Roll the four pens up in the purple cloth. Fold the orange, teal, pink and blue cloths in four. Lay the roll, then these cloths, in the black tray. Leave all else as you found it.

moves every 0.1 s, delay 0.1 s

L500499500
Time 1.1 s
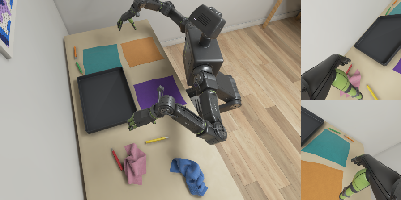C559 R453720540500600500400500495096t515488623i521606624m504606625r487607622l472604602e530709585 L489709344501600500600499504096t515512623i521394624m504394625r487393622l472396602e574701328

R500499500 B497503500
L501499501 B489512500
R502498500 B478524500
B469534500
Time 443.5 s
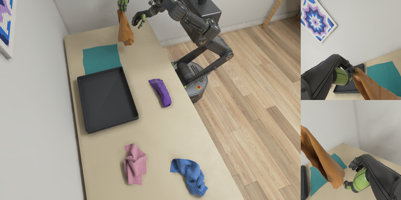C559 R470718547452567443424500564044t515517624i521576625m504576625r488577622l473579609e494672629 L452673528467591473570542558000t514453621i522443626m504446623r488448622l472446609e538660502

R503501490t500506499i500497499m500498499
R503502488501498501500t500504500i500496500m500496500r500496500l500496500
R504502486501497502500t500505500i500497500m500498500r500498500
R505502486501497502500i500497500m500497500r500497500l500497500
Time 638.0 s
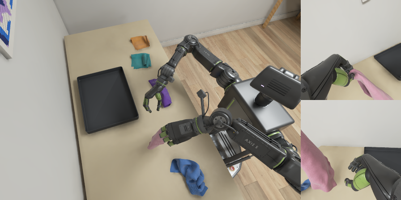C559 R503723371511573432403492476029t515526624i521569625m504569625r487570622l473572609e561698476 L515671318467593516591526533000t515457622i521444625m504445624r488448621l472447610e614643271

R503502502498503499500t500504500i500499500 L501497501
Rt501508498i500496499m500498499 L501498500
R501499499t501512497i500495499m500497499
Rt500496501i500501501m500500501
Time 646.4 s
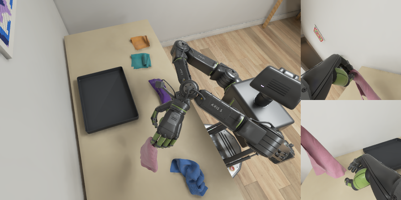C559 R511711340485562423401494514026t515526625i521567626m504567625r487568622l473570609e541687451 L504664306462587470528542586000t515457622i521444625m504446624r488449621l472447610e593645301

hold
hold
hold
hold
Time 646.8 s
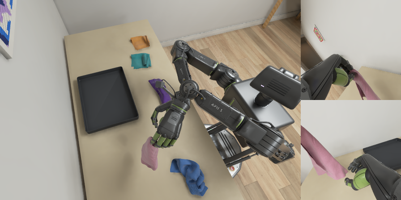C559 R511711340485561423401494514026t515526625i521567626m504567625r487568622l473570609e541687451 L504664306462587470528542586000t515457622i521444625m504446624r488449621l472447610e593645300

hold
hold
hold
hold
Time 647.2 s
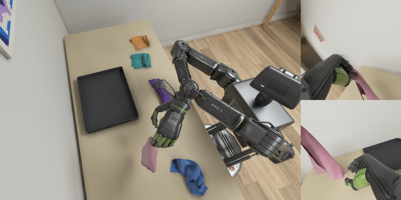C559 R511711340485561423401494514026t515526625i521567626m504567625r487568622l473570609e541687451 L504664306462587470528542586000t515457622i521444625m504446624r488449621l472447610e593645300

hold
hold
hold
hold
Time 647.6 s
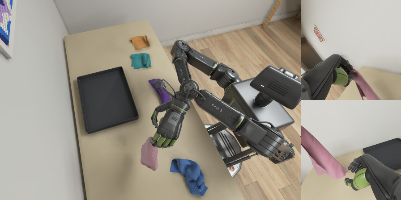C559 R511711340485561423401494514026t515526625i521567626m504567625r487568622l473570609e541687451 L504664306462587470528542586000t515457622i521444625m504446624r488449621l472447610e593645300

hold
hold
hold
hold
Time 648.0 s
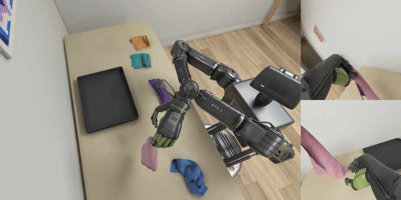C559 R511711340485561423401494514026t515526625i521567626m504567625r487568622l473570609e541687451 L504664306462587470528542586000t515457622i521444625m504446624r488449621l472447610e593645300

hold
hold
hold
hold
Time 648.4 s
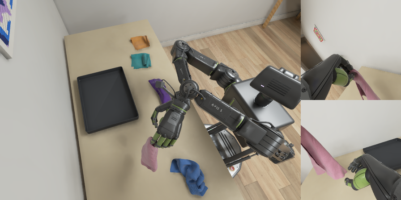C559 R511711340485561423401494514026t515526625i521567626m504567625r487568622l473570609e541687451 L504664306462587470528542586000t515457622i521444625m504446624r488449621l472447610e593645300

hold
hold
hold
hold
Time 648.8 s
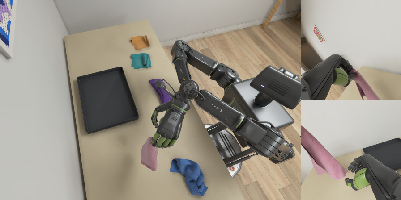C559 R511711340485561423401494514026t515526625i521567626m504567625r487568622l473570609e541687451 L504664306462587470528542586000t515457622i521444625m504446624r488449621l472447610e593645300

hold
hold
hold
R502497496499501501500
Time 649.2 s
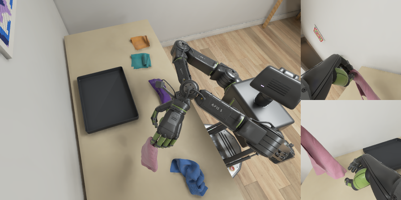C559 R511711340485561423401494514026t515526625i521567626m504567625r487568622l473570609e541687451 L504664306462587470528542586000t515457622i521444625m504446624r488449621l472447610e593645300

R503495492499502501500e497494491
R503493487499503501500
R503491484498503500500t500499500i500501500m500501500r500501500l500501500
R504490483497503500500
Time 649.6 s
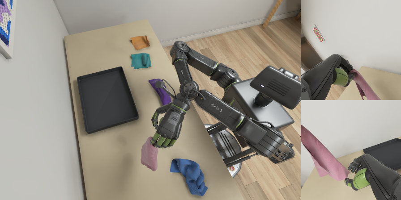C559 R512709337482560422402493518026t515526625i521567626m504567625r487568622l473570609e540685447 L504664306462587470528542586000t515457622i521444625m504446624r488449621l472447610e593645300

R504491483497504501500
R504491483498504501500
R504491483498504501500
R504490483497504501500e496491479
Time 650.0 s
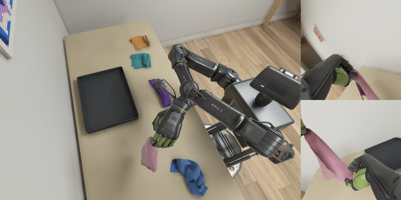C559 R513705328476556421403493524028t515525625i521568626m504568625r487569622l473571609e536683435 L504664306462587470528542586000t515457622i521444625m504446624r488449621l472447610e593645301

R504490483497504501500t500499500m500501500
R504490483498504501500
R504491483498504501500i500501500r500501500l500501500
R504491483497504501500
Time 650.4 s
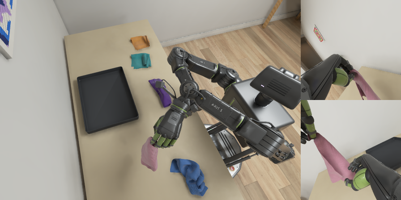C559 R514701322472553420405493529029t515525625i521568626m504569625r487569622l473571609e535680428 L504664306462587469528542586000t515457622i521444625m504446624r488449621l472447610e593645300

R504491484497503500500
R503492487498503500500
R502494491
R502496495499501501500
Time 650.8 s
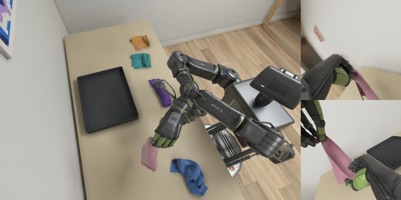C559 R514698315467551420406493534030t515525625i521569626m504569625r487570622l473572609e534678418 L504664305462587470528542586000t515457622i521444625m504446624r488449621l472447610e593645300

hold
hold
hold
hold
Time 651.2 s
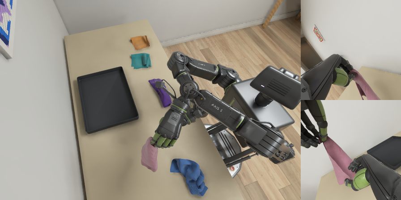C559 R515698315467550420406493535030t515525625i521569626m504569625r487570622l473572609e534678418 L504664306462587470528542586000t515457622i521444625m504446624r488449621l472447610e593645300

hold
hold
hold
R500498498
R499498496e502496497
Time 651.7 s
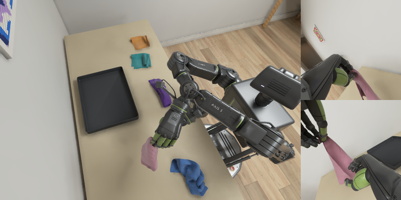C559 R514698315467550420406493534030t515525625i521569626m504569625r487570622l473572609e534678418 L504664305462587470528542586000t515457622i521444625m504446624r488449621l472447610e593645300

R499497493
R498496492
R497496491
R497498491
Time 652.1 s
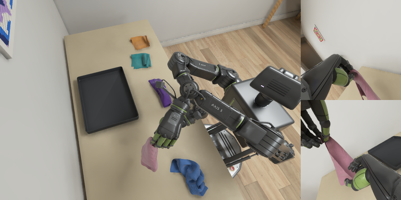C559 R513697312467550420406493534030t515525625i521569626m504569625r487570622l473572609e535677416 L504664305462587470528542586000t515457622i521444625m504446624r488449621l472447610e593645301

R498499492
R498499492
R498499492
R498499492
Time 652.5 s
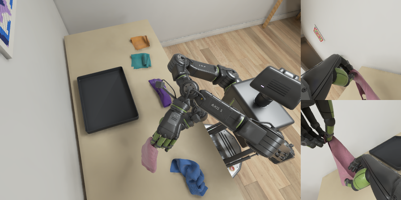C559 R512697309467550420406493534030t515525625i521569626m504569625r487570622l473572609e534677412 L504664305462587470528542586000t515457622i521444625m504446624r488449621l472447610e593645301

R499500492
R499501493
R500503494
R500505496
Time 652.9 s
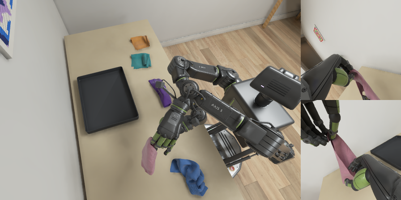C559 R511697305467550420406493534030t515525625i521569626m504569625r487570622l473572609e534678409 L504664305462587470528542586000t515457622i521444625m504446624r488449621l472447610e593645301

R501507498
R501508500
R502508501e496512500
R502508502e495516500
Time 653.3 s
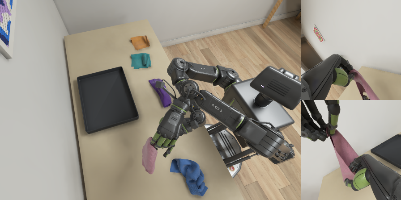C559 R510701304467550420406493534030t515525625i521569626m504569625r487570622l473572609e533681408 L504664305462587470528542586000t515457622i521444625m504446624r488449621l472447610e593645301

R502509502e495516501
R501509501e496514500
R501509501e497513499
R502509501e497514499
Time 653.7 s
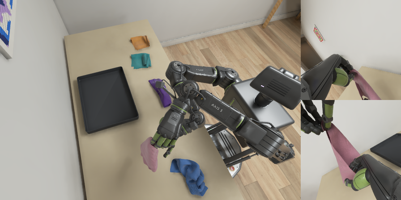C559 R511705305467550420406493534030t515525625i521569626m504569625r487570622l473572609e531687408 L504664305462587470528542586000t515457622i521444625m504446624r488449621l472447610e593645301

R502508500e497514499
R501508500e497515500
R501507500e498513499
R501505501e499510499
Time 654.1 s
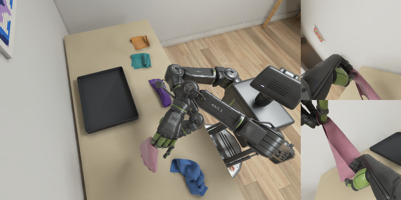C559 R511709305467550420406493534030t515525625i521569626m504569625r487570622l473572609e530692408 L504664305462587470528542586000t515457622i521444625m504446624r488449621l472447610e593645300

Re499507500
hold
hold
hold
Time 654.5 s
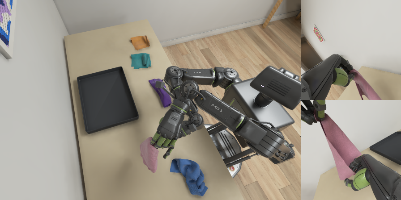C559 R511710305467550420406493534030t515525625i521569626m504569625r487570622l473572609e530695408 L504664305462587470528542586000t515457622i521444625m504446624r488449621l472447610e593645300

hold
hold
hold
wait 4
R500501499
